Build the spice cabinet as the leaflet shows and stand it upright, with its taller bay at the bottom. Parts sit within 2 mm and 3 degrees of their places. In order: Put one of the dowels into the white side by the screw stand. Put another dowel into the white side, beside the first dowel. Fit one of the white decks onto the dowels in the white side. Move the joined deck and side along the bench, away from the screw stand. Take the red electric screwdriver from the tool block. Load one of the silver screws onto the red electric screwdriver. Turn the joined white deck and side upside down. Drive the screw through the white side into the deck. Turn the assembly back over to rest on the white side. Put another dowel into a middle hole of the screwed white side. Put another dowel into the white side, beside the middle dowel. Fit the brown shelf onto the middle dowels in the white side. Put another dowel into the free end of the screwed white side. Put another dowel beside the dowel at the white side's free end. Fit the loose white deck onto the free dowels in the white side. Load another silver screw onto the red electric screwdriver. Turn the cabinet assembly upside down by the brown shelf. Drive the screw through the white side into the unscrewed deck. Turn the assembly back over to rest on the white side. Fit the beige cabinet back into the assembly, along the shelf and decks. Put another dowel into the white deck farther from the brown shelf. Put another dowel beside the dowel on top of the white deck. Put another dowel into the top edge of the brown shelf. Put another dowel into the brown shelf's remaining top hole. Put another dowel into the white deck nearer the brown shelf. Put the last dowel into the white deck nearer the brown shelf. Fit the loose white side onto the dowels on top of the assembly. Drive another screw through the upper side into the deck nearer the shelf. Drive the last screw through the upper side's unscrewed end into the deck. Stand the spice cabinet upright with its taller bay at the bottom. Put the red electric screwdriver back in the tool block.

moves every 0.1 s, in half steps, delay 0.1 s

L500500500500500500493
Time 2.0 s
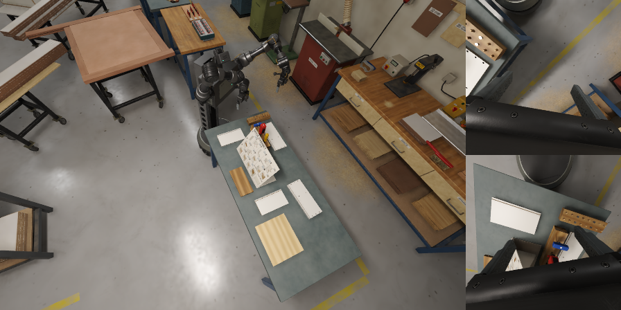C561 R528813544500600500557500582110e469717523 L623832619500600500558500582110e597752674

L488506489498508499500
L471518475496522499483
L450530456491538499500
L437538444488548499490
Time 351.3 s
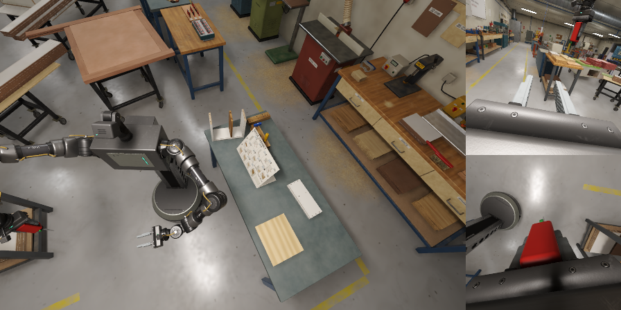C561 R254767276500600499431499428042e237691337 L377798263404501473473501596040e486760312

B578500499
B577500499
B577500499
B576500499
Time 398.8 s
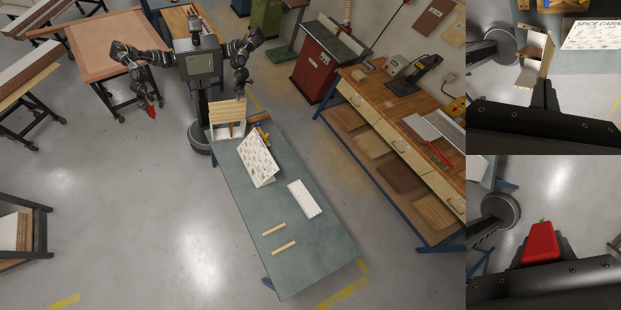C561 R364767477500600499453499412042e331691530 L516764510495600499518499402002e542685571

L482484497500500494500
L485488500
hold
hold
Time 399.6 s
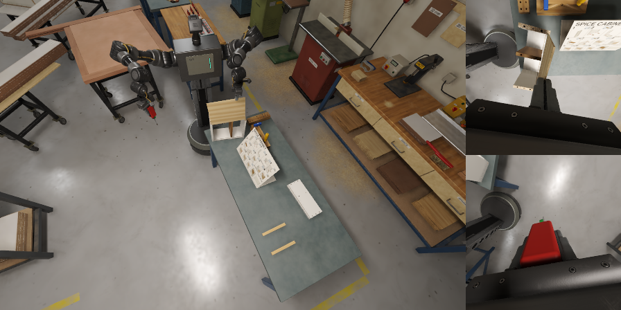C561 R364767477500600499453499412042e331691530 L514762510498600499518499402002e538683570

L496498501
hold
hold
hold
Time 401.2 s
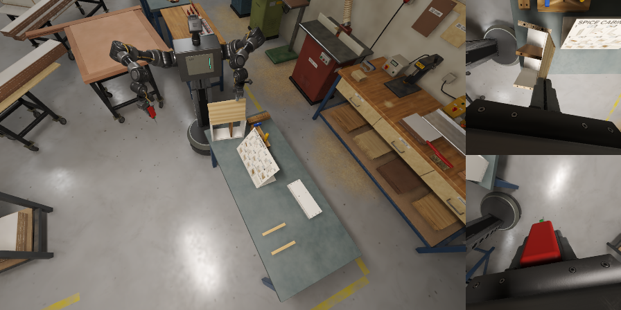C561 R364767477500600499453499412042e331691530 L515765511494600498519499402002e543685572

L499502502
L501502498499500504500
L502502492
L501500490499502504500
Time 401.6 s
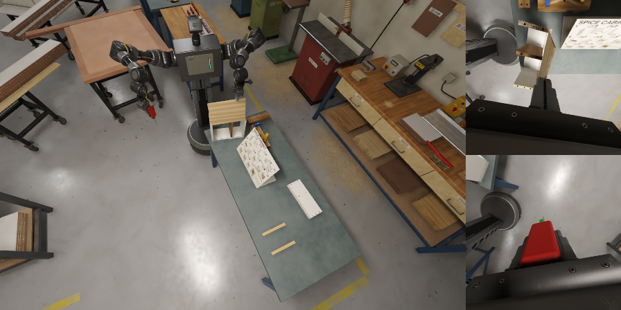C561 R364767477500600499453499412042e331691530 L515765510494600498519499402002e543685571

L501500490499504504500
L498500491
L498500499
L497500505497500503500
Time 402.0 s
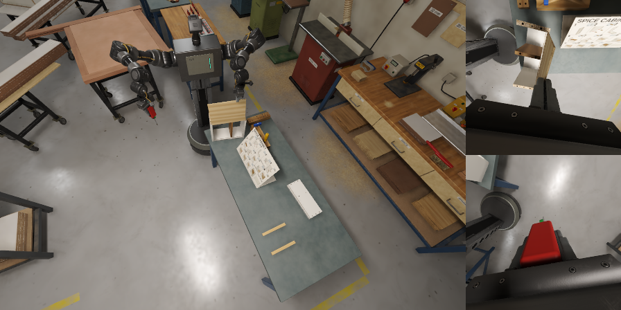C561 R364767477500600499453499412042e331691530 L515765509493600499517500402002e542686570

L497498510497496503500
L497498510
L504500507499498504500
L510502501
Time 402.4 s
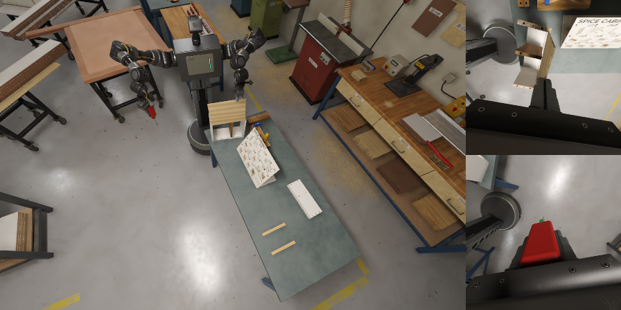C561 R364767477500600499453499412042e331691530 L515765511493600497518499402002e544686572

L511502499
L506500500499500502500
hold
hold
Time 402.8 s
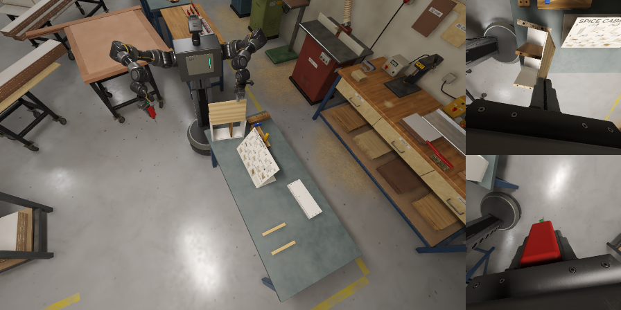C561 R364767477500600499453499412042e331691530 L516766510491600498518499402002e545687572

hold
hold
hold
L504502501
L506508502
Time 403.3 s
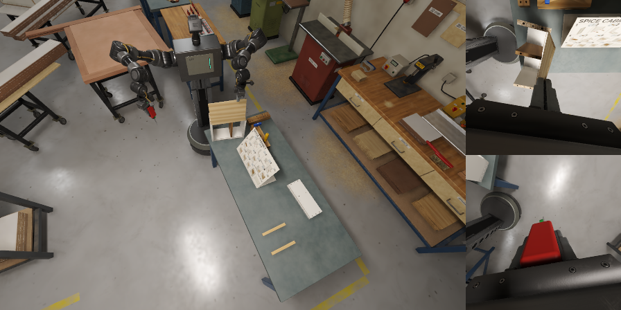C561 R364767477500600499453499412042e331691530 L516766510491600498518499402002e546687572

L508510502
L508510502
L508510502499500502500
L507510504
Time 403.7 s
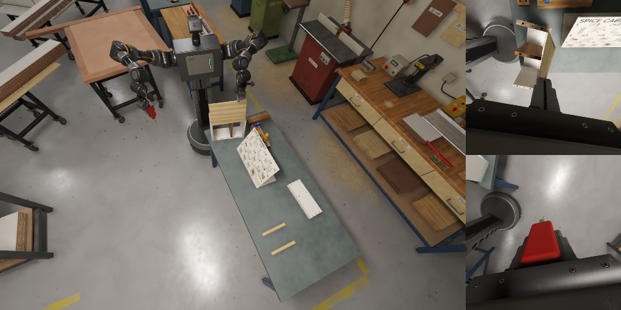C561 R364767477500600499453499412042e331691530 L518768510489599497518499402002e548688572

L507510504
L508508502500498500500
L508510502500498500500
L508510502498500499500
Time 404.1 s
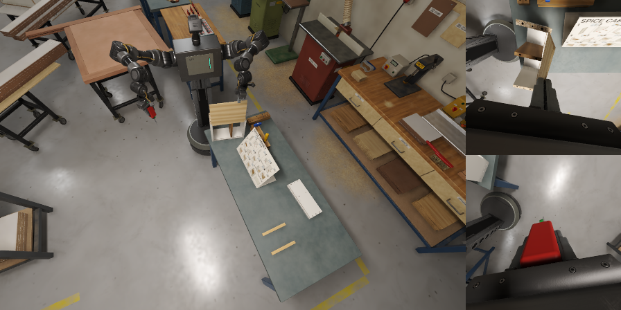C561 R364767477500600499453499412042e331691530 L519770511488599497518500402002e550690572

L508510502498500499500
L508510502500500500500
L505508503500500500500
hold
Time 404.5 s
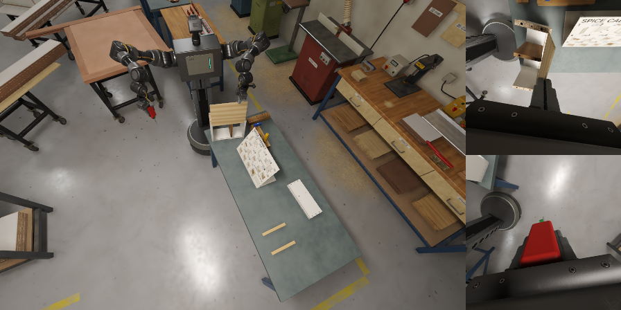C561 R364767477500600499453499412042e331691530 L519772511486599497518499402002e552692572

hold
L502498501
hold
L504502501
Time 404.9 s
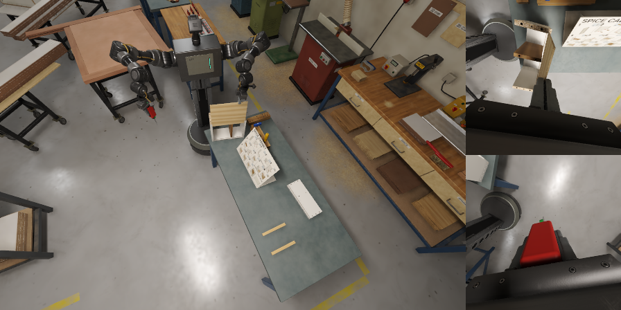C561 R364767477500600499453499412042e331691530 L519772511486599497518499402002e552692572

L503522503e501504496
L503544503e507516489
L501558502e509526484
L502560501
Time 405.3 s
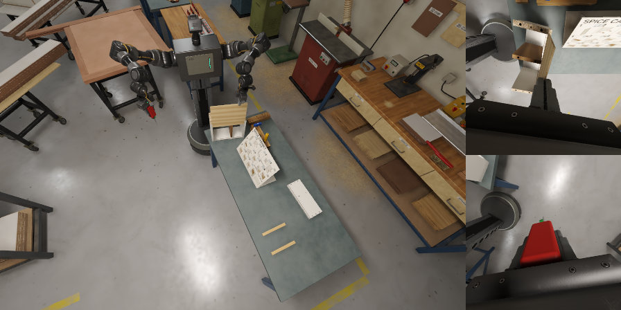C561 R364767477500600499453499412042e331691530 L520779511487599497518499402002e553695571

L502558501e515540481
L501556502e520546480
L501558502
L501558502
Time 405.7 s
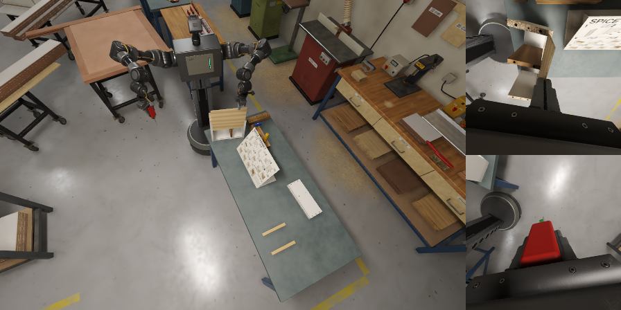C561 R364767477500600499453499412042e331691530 L520791511487599497518499402002e557703567

L501558502
L501558502
L502558501
L502556501
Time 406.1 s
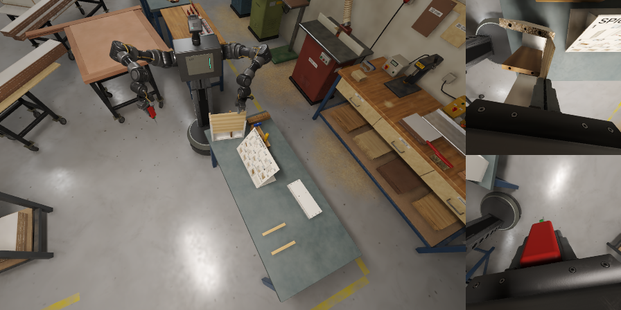C561 R364767477500600499453499412042e331691530 L520803511487599497518499402002e558710564

L501558502
L503558503
L503558503
L504556501
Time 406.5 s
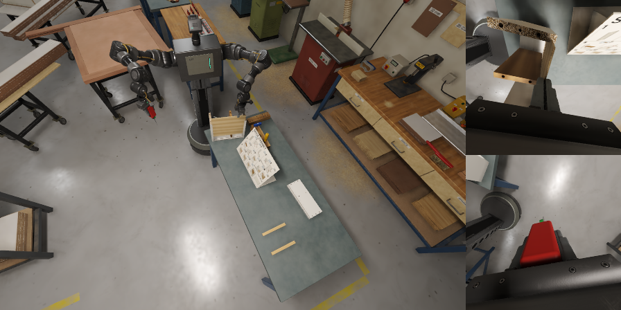C561 R364767477500600499453499412042e331691530 L519816511487599497518499402002e559718561

L504550501e504544486
L504542501e506540491
L503524503500498500500
hold
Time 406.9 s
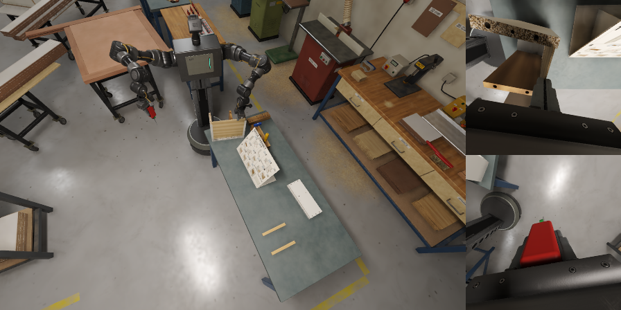C561 R364767477500600499453499412042e331691530 L520823511487599497519499402002e560725559

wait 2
L501500502
L501506502
L501510502
L501510502
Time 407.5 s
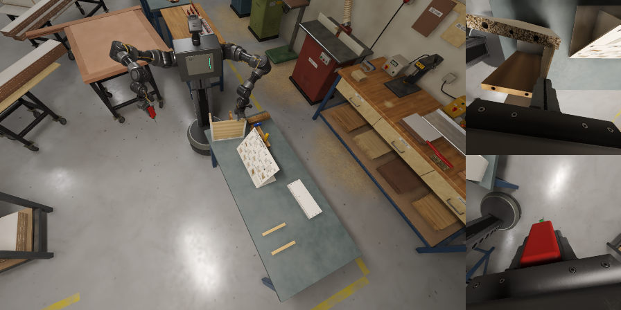C561 R364767477500600499453499412042e331691530 L520824511487599497519499402002e560726559

L501510502
L501510502
L501512502
L501512502
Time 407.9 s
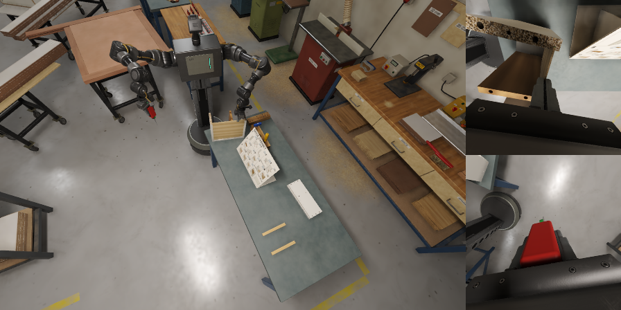C561 R364767477500600499453499412042e331691530 L520826511487599497519499402002e560728558

L502498501
hold
hold
hold
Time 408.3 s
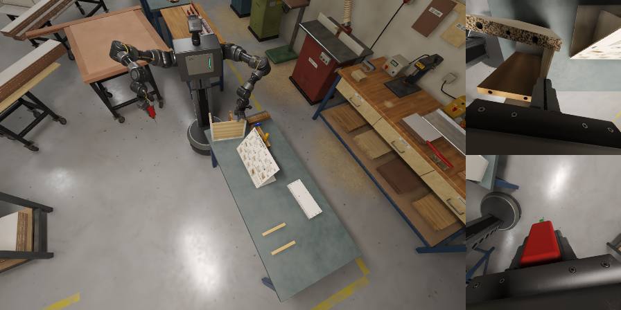C561 R364767477500600499453499412042e331691530 L520826511487599497519499402002e560728558

hold
L501498502
L501498502500500500514
L502500501
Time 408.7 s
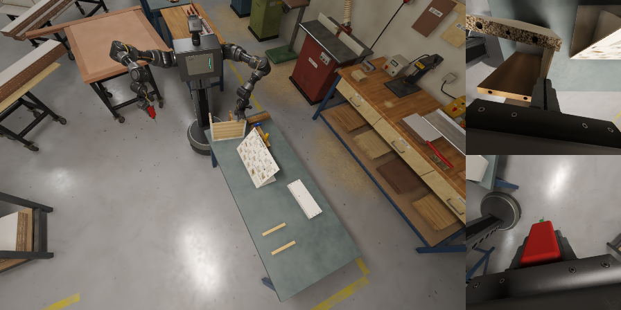C561 R364767477500600499453499412042e331691530 L520826511487599497519499402002e560728558

hold
hold
L499498502
L499482502
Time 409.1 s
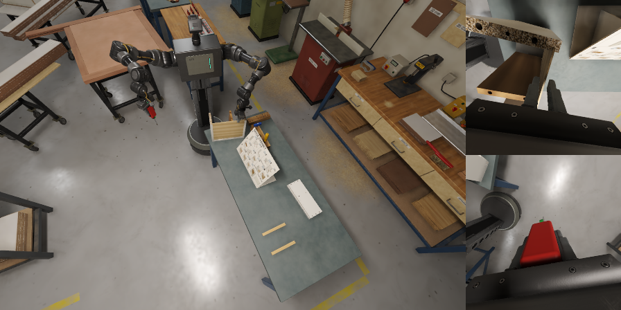C561 R364767477500600499453499412042e331691530 L520827511487599497519499402016e560728558

L499456502
L510438511498504506500
L522436527499508512500
L544444551499512520500
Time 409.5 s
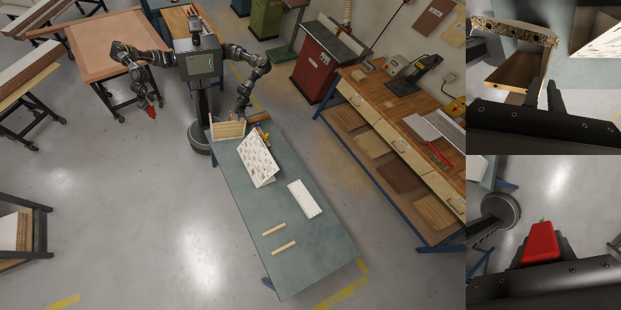C561 R364767477500600499453499412042e331691530 L522816513484599497516499401016e564722563

L563450573499514529500e587492608
L578472587496514532500e594508629
L583500592494512531500e587534631
L580528590495508526500e575556621
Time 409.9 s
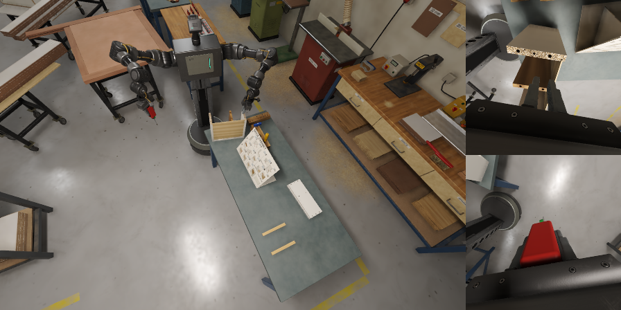C561 R364767477500600499453499412042e331691530 L535811529464593496507499400016e581724587

L579546585497504520500e561570612
L575560582497500512500
L576568578496498507500
L574576578e524556581
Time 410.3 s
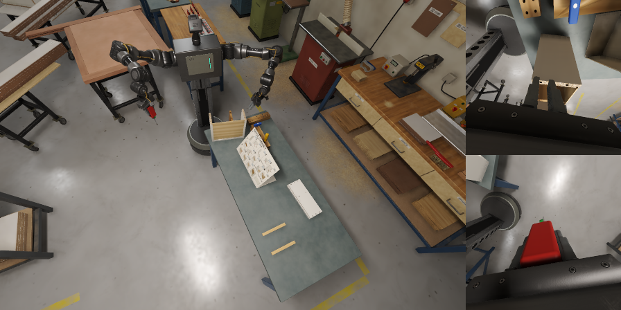C561 R364767477500600499453499412042e331691530 L551821545455589494506496400016e591736608

L573584575501498498500
L568592572502500494500
L564596565502500492500e507542535
L557602559503502490500e500544523
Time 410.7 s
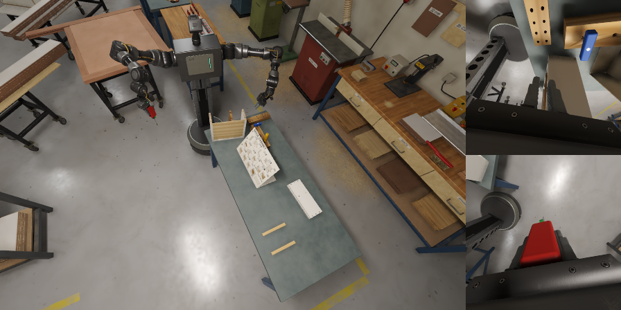C561 R364767477500600499453499412042e331691530 L563836557456590494507496400016e594746618

L554610554505502489500e499542504
L549608548505502491500e498542493
L546602545503502490500e497544495
L537586539503502490500
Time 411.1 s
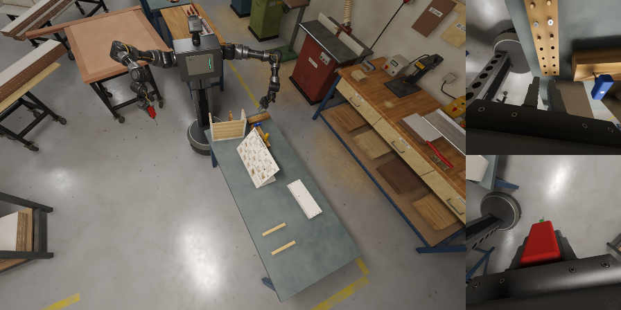C561 R364767477500600499453499412042e331691530 L573858568461592497505499400016e593754618

L528566528502502492500
L517536515
L506516508
hold
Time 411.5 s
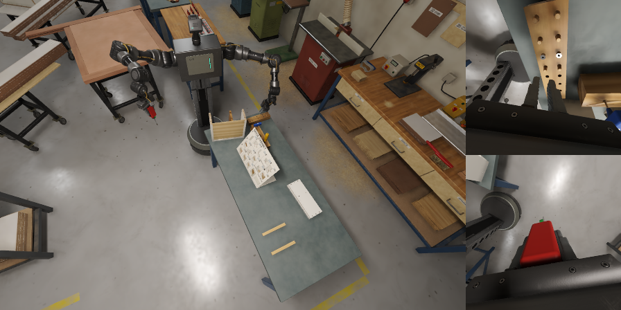C561 R364767477500600499453499412042e331691530 L578869573465594499504500400016e593759617

hold
hold
L499512498
L497524495
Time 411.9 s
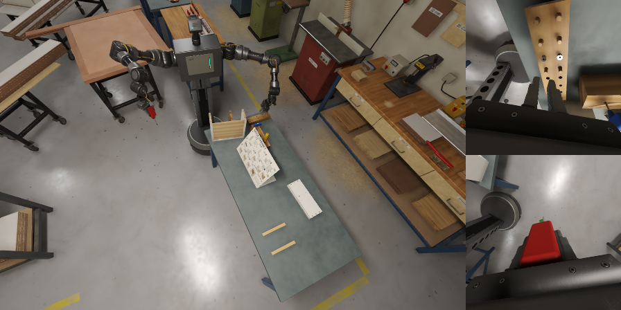C561 R364767477500600499453499412042e331691530 L578870573465594498504500400016e593759617

L495530495
L497528497
L498526499
L499522502
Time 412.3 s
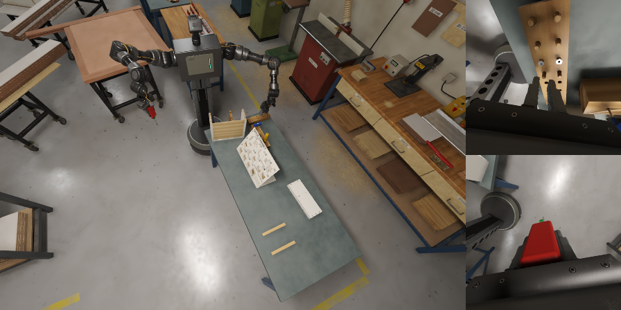C561 R364767477500600499453499412042e331691530 L577876572465594499504500400016e592762613

L501514502
hold
hold
hold
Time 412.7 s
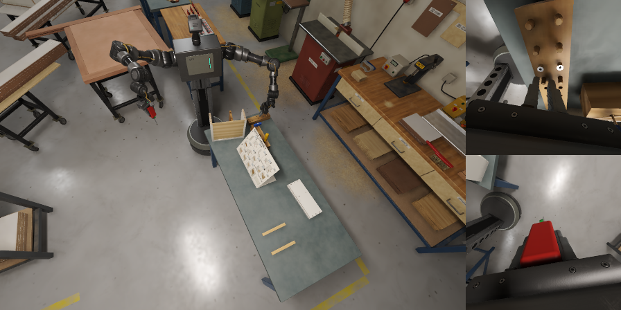C561 R364767477500600499453499412042e331691530 L578878572465594498504500400016e592764613

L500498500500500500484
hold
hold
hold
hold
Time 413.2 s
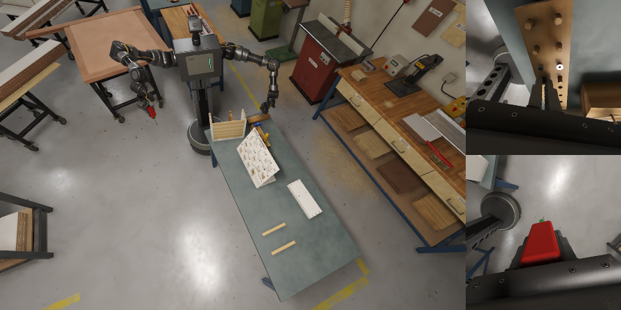C561 R364767477500600499453499412042e331691530 L578878572465594499504500400006e592763613

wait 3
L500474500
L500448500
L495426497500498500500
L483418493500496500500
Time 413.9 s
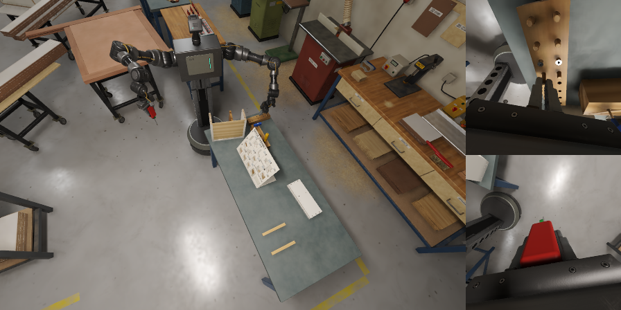C561 R364767477500600499453499412042e331691530 L577869572465594498505500400007e593759617

L474400487500494500500
L467388483500494500500e507454535
L464376480502492501500e504454530
L460374479502492501500e500460525
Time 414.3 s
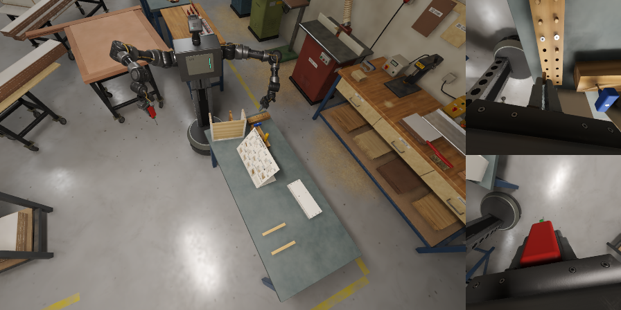C561 R364767477500600499453499412042e331691530 L572848569466594496509499400006e594750624

L459374477501490502500e501468519
L453380473499490502500e500466508
L441388466499488502500
L428398460502484501500
